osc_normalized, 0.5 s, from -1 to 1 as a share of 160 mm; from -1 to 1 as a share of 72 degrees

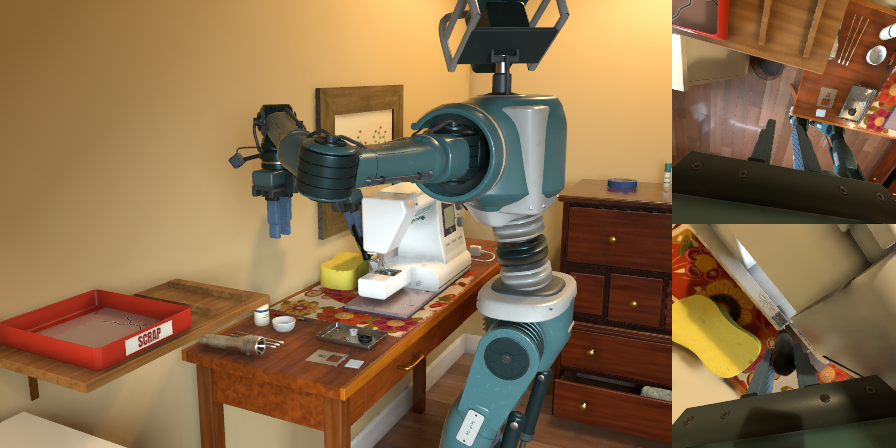R 517 -302 948, -29 -15 -94, -87 46 19, 25. L 359 328 1095, 1 0 -100, 1 -100 0, 24. Base. Camera -365 1397 1382, 48 -85 -21, -87 -49 -2

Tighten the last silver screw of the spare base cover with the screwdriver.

[0.008, 0.002, 0.001, 0.236, 0.130, 0.778, 1.00, 0.000, 0.000, 0.000, 0.000, 0.000, 0.000, 0.55, 0.000, 0.000, 0.000]
